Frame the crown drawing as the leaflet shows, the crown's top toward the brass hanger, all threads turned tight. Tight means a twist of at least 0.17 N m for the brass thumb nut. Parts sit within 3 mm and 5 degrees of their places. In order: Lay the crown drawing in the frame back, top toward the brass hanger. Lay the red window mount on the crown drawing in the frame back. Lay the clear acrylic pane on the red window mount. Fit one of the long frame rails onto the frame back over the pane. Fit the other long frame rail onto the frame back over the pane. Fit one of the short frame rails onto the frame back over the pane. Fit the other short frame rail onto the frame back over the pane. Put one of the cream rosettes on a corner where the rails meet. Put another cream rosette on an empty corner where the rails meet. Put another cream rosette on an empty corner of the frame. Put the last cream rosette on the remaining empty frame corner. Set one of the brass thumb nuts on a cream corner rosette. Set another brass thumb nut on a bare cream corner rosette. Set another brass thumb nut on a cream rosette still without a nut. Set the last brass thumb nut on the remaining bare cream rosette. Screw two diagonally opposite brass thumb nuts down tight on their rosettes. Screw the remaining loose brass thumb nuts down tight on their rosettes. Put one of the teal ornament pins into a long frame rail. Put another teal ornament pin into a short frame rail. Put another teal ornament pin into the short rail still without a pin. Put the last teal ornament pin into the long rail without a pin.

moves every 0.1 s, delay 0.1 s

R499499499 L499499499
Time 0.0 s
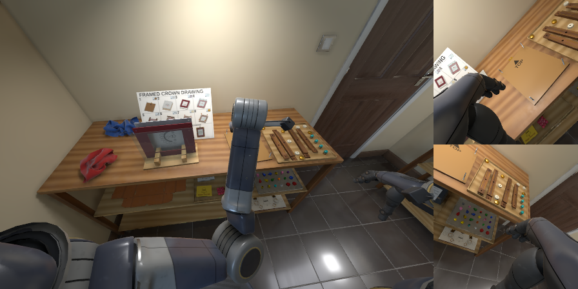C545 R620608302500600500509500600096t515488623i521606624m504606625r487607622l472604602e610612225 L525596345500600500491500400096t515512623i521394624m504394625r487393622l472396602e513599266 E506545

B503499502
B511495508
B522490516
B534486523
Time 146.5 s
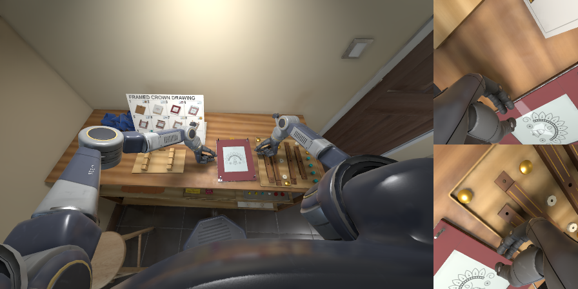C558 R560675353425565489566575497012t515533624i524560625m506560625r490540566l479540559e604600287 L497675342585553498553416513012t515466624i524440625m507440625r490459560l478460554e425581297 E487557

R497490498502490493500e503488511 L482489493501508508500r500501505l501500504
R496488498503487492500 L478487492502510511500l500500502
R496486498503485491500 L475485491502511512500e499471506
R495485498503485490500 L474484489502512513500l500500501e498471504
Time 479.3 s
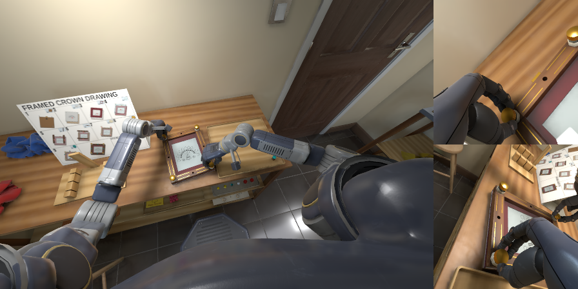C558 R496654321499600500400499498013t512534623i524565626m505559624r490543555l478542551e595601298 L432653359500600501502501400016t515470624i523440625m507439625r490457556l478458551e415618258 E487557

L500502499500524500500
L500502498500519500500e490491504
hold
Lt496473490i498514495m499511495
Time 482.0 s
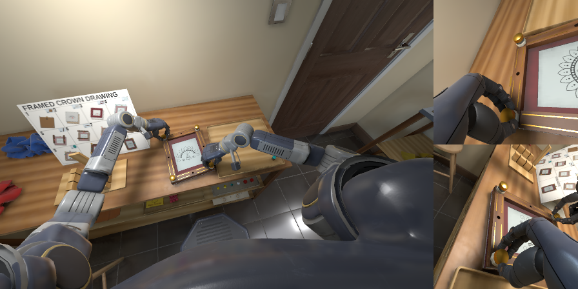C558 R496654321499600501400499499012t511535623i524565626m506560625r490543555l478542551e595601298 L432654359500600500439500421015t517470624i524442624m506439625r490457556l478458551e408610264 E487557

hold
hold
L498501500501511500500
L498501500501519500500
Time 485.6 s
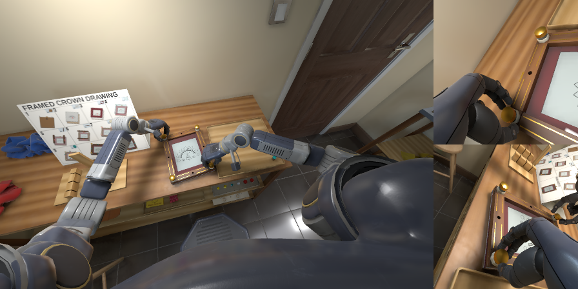C558 R496654321499600500400499499012t511535623i524565626m506560625r490543555l478542551e596601298 L432653359500600500476500403031t515477624i524430625m506430626r490459564l479461558e409613259 E487557

L500500500500450501500l500500501
L500500500499449500500t500496501i500503501m500505500r500501502e521503517
L500500499499447500500
L499499499500458501500t500496500i500504500m500506500
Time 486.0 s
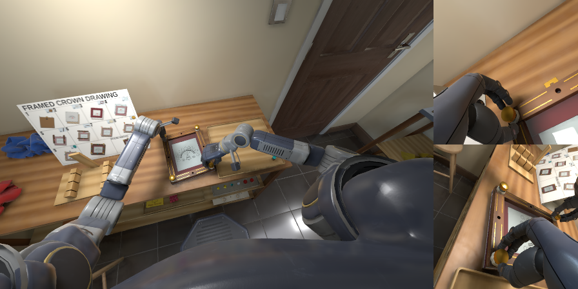C558 R496654321499600500400499499012t511535623i524565626m506560625r490543555l478542551e595601298 L432653359501600500548500412028t515475624i524431626m506432626r490459566l478461559e418618261 E487557

L500500499500479501500t500494500i500506500m500506500
Lt500494500i500506500m500501500
Li500505500m500500499
Lt500498499i500502499m500503498
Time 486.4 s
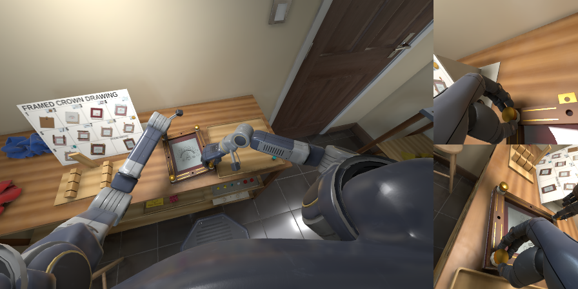C558 R496654320499600500400499499012t511535623i524565626m506560625r490543555l478542551e595601298 L432653359500600501571500430020t515471625i524437626m506435626r490460566l478461559e423617267 E487557

Lt501488496i499507498m500510497r500500498l501500499
Lt502478492i498512496m499514495r500500497l501500497
hold
L500501498t502478492r500500497
L500503498i498511496m500512495r500500497l501500497
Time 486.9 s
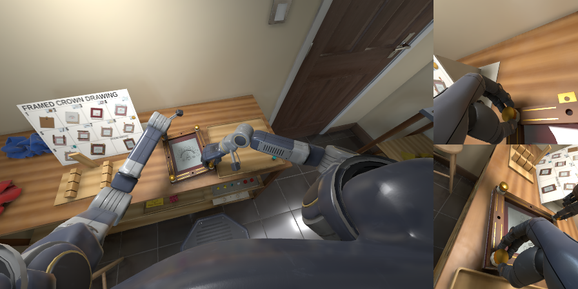C558 R496654320499600500400499499012t511535623i524565626m506560625r490543555l478542551e595601298 L432653359500600501571500429016t515469624i524438626m506437625r490460563l479461557e423617267 E487557

L500504498t503477492i498512496m500513495
Lt503474490i498514495m500514494r500500497
Lt503472488i497515494m500516493r500500497l500500498
L500503499
Lr500499497l500499498
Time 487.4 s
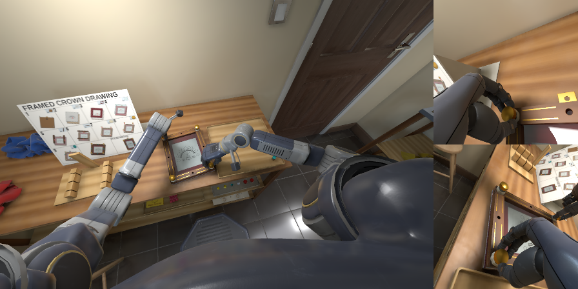C558 R496654321499600500400499499012t511535623i524565626m506560625r490543555l478542551e595601298 L432654359500600501571501429016t515469624i524439625m507437625r491460559l479461554e423617267 E487557

L500503498499505500500
L500503498499514500500
Rt509529487i496479492 L500503498500521500500e489503488
L501503498500524499500m498514494r499499499l500499499
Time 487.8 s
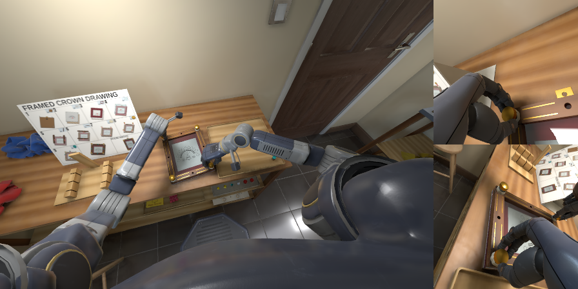C558 R496654321499600500400499499012t511535623i524565626m506560625r490543555l478542551e595601298 L431654360500600500561501421016t517469624i523438625m507438625r491459557l479460552e422617265 E487557

L501502499500519499500
hold
L502502499500503500500t496472488m500511495r500498499l500499500
hold
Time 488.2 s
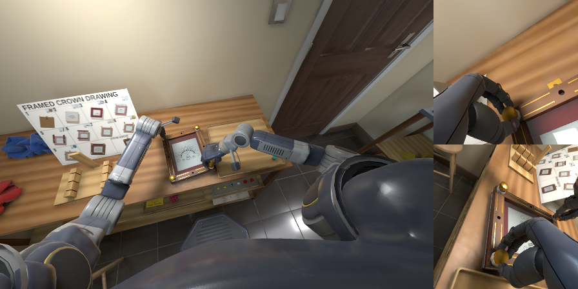C558 R496653321499600500400499499012t510535623i524565626m506560625r490543555l478542551e596601298 L431653360500600501544501410015t520469624i523438625m505440625r490458556l479459551e419618261 E487557

hold
L501502499499506500500t495472488
L501502499499511500500
L502502499500509500500t493472488
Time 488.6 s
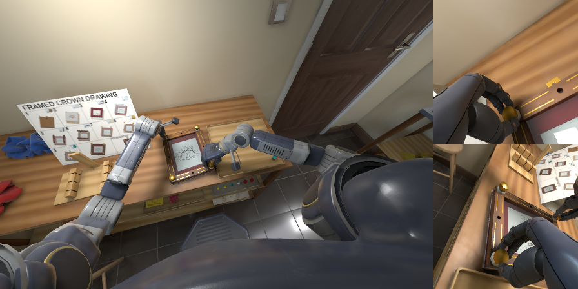C558 R496654321499600500400499499012t510535623i524565626m506560625r490543555l478542551e595601298 L431653360500600500538500408015t520469624i523437625m505440625r490457556l478458551e418618261 E487557

hold
hold
R499500497t507523491i498484494m500498500 L501500499t494479493i499513496m501508497
R498499497t502508498i499494499m500499500 L501499500t497493498i500504499m500503499
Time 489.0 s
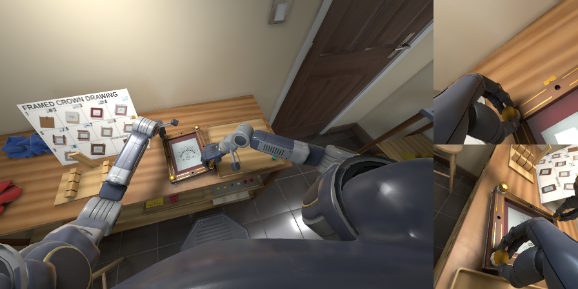C558 R496653321499600500400499499012t510535623i524565626m506560625r490543555l478542551e595601298 L431653360500600501534501406015t520468624i523437625m505440625r490457556l478458551e417618260 E487557

R498499497t500499500i500501500m500501500 L501499500t500501500i500499500m500499500
Rt500498500i499503500m500502500 L501499499500499500500t500502500i499497500m500498500
R499499497t501498500i499504500m500503500 L501499499500489499500t499503500i499496500m500496500
Rt506505499i499496499m501498499r500497511l501497509 L502499500500477499500t494496499i500503499m502501499r500503510l501503508
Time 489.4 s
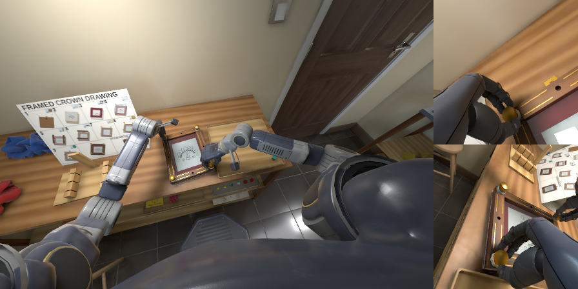C558 R496653320500600500400500499018t510531624i524566626m505562625r490543555l478542551e595601298 L431653359500600500537500407019t521471624i523435625m505438625r490457556l478458551e418618260 E487557

Rt507517496i498489498m501492498r500498508l501497507 L501499499500471500500t496485496i500509498m501507498r500503508l501502507
Rt507519495i498488497m500491497r500499504l501499503 L500499499500472501500t498475492i499514496m501513495r500501504l500501503e510494518
Rt506521493i499490497m500490496r500500497 L500499499500482501500t502471489i499514496m500516494r500500497l500500498
Rt506523492i498488496m499490495r500500497 Lt503479493i499509497m500513495r500500497l501500498
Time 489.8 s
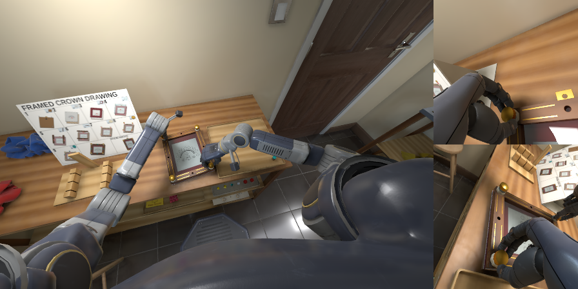C558 R496653320500600500400500499015t511532624i524564626m506561625r490541563l479540557e595601298 L432653359501600500567500426017t516469624i523438625m506437625r490459563l479461557e422617266 E487557

Rt506526491i498487496m499489495r500501497l500501498 Lt505480494i499507498m499512495r500500497l501499498
Rt507528489i497486495m499488494r500501497l500501498 Lt505477492i498508497m499514494r500500497l501499498
Rt508529488i497485495m500488494 Lt506473490i498510496m499515493
Rr500501498l500501498 Lt506471488i498512496m499516492r500499497l500500498
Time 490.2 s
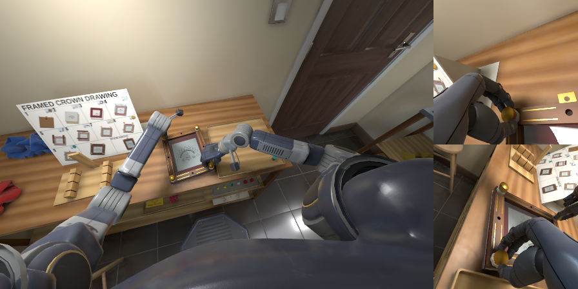C558 R496653320500600500400500499013t510534624i524564625m505559624r490541558l478541554e595601298 L432653359500600500571500429016t516469624i524439625m506437625r490459559l479460554e423616267 E487557

Rr500501498l500501498 L500501499
L500503499t506471488i498511496l500499498
R500501497 Lr499499499l500499499
R499503497 L499502498
Lt500474489r499499499
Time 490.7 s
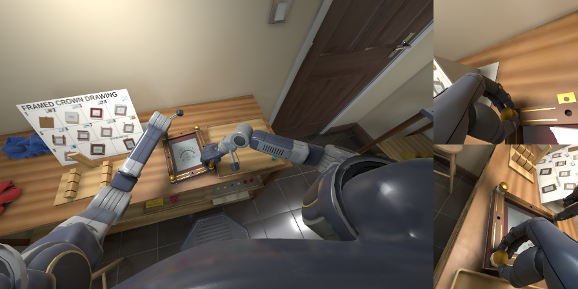C558 R496653320500600500400500499013t510534624i524564626m506559624r490542556l478542551e595601298 L432654360500600500571500429013t521468624i524440624m505438625r490458556l479459551e423616267 E487557

hold
hold
R500502497500506499500 L499502498500509500500
R500502497500513499500 L499502498500519500500
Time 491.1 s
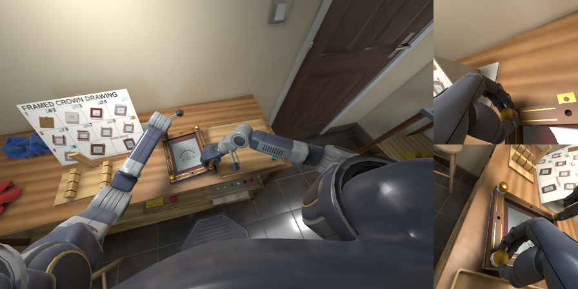C558 R495654320500600500400500500012t510534624i524564626m506559624r490542556l478542551e595601298 L432654360500600500569500428013t521467623i524440624m505438625r490457556l478459551e422616267 E487557

R499502497500516500500 L499501498500523499500
R499502497499515500500t508527489i498483494m499491496r500501499 L500501498500522499500
R499502497499510500500 L500501498500514500500t495474490m500513495r500499500
hold
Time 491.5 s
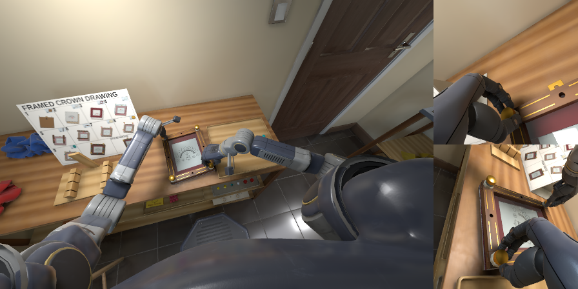C558 R496654320500600500402500521010t508535623i524563625m506558623r490543556l478542551e595605293 L431654360500600500544500410011t526466623i524440624m505440624r490457556l478459551e419618262 E487557

Lt492476490i498511496
hold
R499501497 Lt491477490m501513493
L500501498500501500500
Rt512526489m501493497 L500501498500506500500t490477490
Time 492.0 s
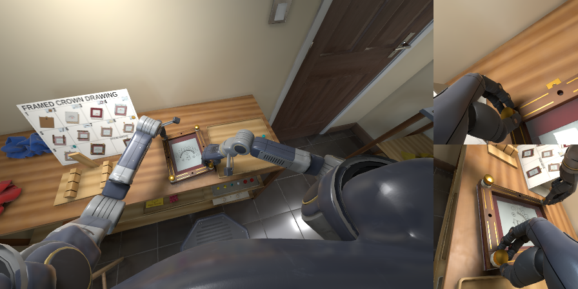C558 R496654320500600500403500523009t507536623i525563625m505557623r490543556l478542551e595606292 L431654360500600501543501410011t526465623i524440624m505440625r490457556l478459551e419618261 E487557

L499501498500510500500
L498501498500508500500t491478491i499509497m499516493
Le495497501
R499501496500500499500
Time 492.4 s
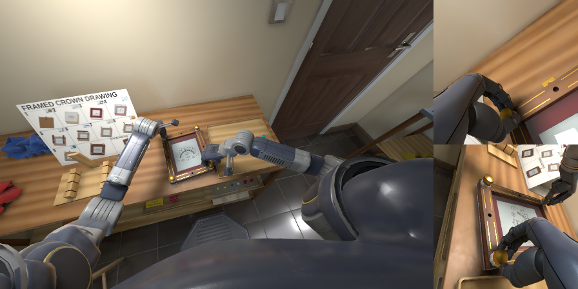C558 R496654320499600500403500523009t508536623i525563625m506557623r490543556l478542551e595606292 L432654360500600501533501406010t524465623i523441624m506438624r490457556l478459551e418618260 E487557

Lt490478491
hold
hold
L498499498t495488496i499504499m500509497
Rt513526489i496483493 L498497498499500500500t500499500i500501500m500501500
